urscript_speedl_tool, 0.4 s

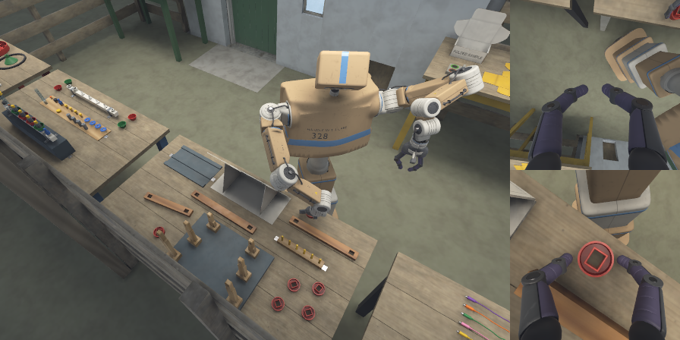R 243 1331 747, 1 91 42, 100 0 -3, 69, tips 0 -43 146, 0 43 147. L 610 997 770, 4 100 -2, -91 5 40, 20, tips 0 19 146, 0 -18 147. Base. Camera 2200, -3 79 61, 100 4 0

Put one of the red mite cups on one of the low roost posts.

speedl(in_tool([-0.003, -0.001, 0.006, 0.00, 0.00, 0.00]), a=5) # right
rq_move(124) # right
set_thumb([0.000, 0.015, 0.000]) # right
set_index([0.000, -0.016, 0.000]) # right
speedl(in_tool([0.000, 0.000, 0.000, 0.00, 0.00, 0.00]), a=5) # left
rq_move(213) # left
set_thumb([0.000, 0.000, 0.000]) # left
set_index([0.000, 0.000, 0.000]) # left
set_base([0.000, 0.000, 0.000])
